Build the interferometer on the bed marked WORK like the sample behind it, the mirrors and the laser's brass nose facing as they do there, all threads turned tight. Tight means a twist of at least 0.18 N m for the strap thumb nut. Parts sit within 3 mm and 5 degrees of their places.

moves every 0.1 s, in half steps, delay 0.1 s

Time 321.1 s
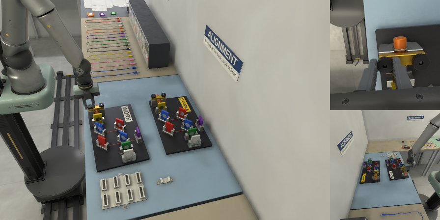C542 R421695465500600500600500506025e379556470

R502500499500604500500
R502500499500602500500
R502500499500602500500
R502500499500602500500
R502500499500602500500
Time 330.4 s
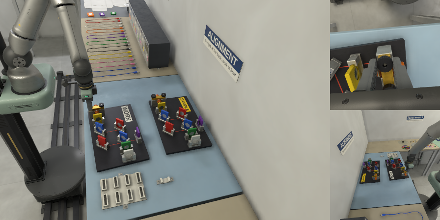C542 R421695465500600500479500598025e390563508

R500500500500522500500
R500500500500518500500
hold
R500500500500504500500
hold
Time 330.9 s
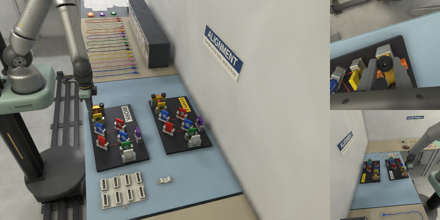C542 R421695465500600500492500600025e391563510

hold
R500500500500500500513
hold
hold
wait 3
R500500500500484500500
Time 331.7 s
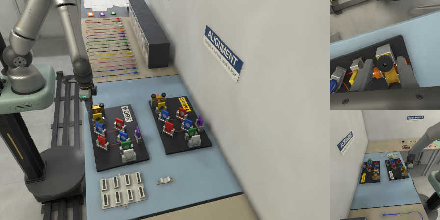C542 R421695465500600500493500600038e391563510

R500502500500466500497
R500502500500452500500
R499500498500444500500
R500500500500462500500
hold
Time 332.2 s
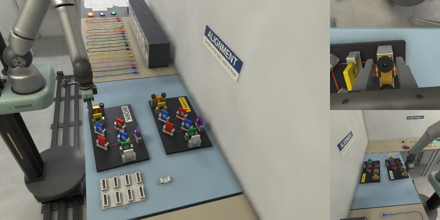C542 R421695465500600500455500589035e390562505

R500500500
hold
hold
hold
R500500500500500500486
hold
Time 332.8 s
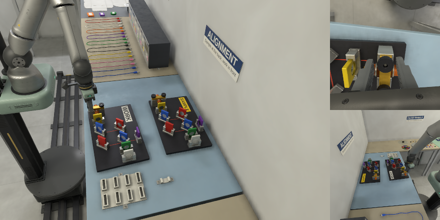C542 R421695465500600500454500589025e390562505

hold
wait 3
R500500500500512500500
R500500500500534500500
R500500500500542500500
R502500499500534500500
